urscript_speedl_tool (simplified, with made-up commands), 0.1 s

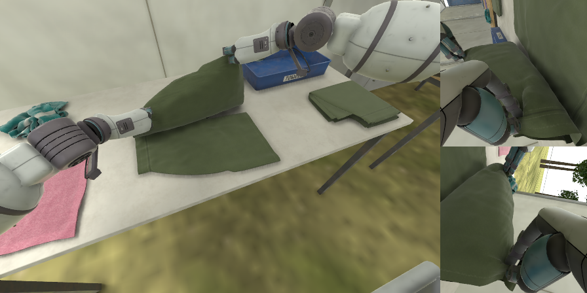R 54 282 622, -32 46 83, -93 0 -36, 0, tips 21 51 152, 29 68 154, 6 67 153. L -275 403 445, -32 47 83, -93 0 -36, 0, tips 21 -53 151, 31 -70 155, 7 -62 152. Base. Head -20 52. Camera 536, 0 78 62, 100 0 0

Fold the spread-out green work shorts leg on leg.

right: speedl(in_tool([0.000, 0.000, 0.000, 0.00, 0.00, 0.00]), a=5)
right: rq_move(255)
right: set_thumb([0.000, 0.000, 0.000])
right: set_index([0.000, 0.000, 0.000])
right: set_middle([0.000, 0.000, 0.000])
left: speedl(in_tool([0.000, 0.000, 0.000, 0.00, 0.00, 0.00]), a=5)
left: rq_move(255)
left: set_thumb([0.000, 0.000, 0.000])
left: set_index([0.000, 0.000, 0.000])
left: set_middle([0.000, 0.000, 0.000])
set_base([0.000, 0.000, 0.00])
set_head([0.00, 0.00])
